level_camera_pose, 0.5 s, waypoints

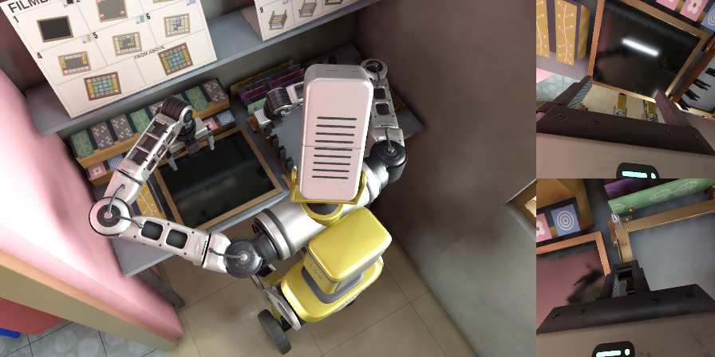R -17 1118 789, -17 94 30, 88 1 47, 21. L -228 995 591, 0 100 0, 83 0 56, 110. Base. Camera 2049, -1 89 46, 100 1 0
R496780447483594530588501547021 L443749398500600500583500556110 B500500500

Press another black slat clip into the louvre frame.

R496784447482593531588501547000
